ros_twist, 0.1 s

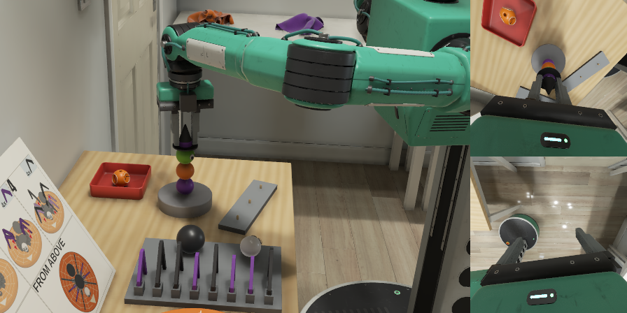R 401 -528 1154, 0 0 -100, 0 -100 0, 110. L 611 89 962, -1 0 -100, -99 -10 1, 27. Base. Camera 691 1273 1493, -14 -89 -43, -99 14 4

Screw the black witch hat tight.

right_twist: {linear: {x: 0.000, y: 0.000, z: 0.000}, angular: {x: 0.00, y: 0.00, z: 0.00}}
right_gripper: {position: 0.110}
left_twist: {linear: {x: -0.003, y: -0.003, z: -0.003}, angular: {x: 0.01, y: 0.02, z: -2.07}}
left_gripper: {position: 0.019}
cmd_vel: {linear: {x: 0.000, y: 0.000}, angular: {z: 0.00}}
